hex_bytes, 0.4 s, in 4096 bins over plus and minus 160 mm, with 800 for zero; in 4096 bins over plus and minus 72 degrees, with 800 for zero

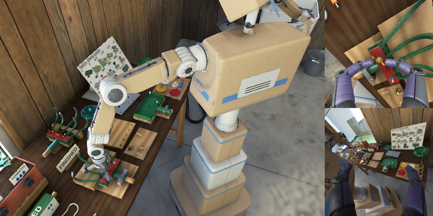R 327 604 1253, -87 40 -29, -9 44 90, 126, tips 0 -74 146, 0 74 147. L -286 1063 606, 0 100 0, -66 0 75, 24, tips 0 21 130, 0 -19 131. Base. Camera 1955, -1 71 71, 100 1 0

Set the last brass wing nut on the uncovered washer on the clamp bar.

8008008008008008000008008008008008008006D38714977FF8097AECF28007F38018007F1801800800800
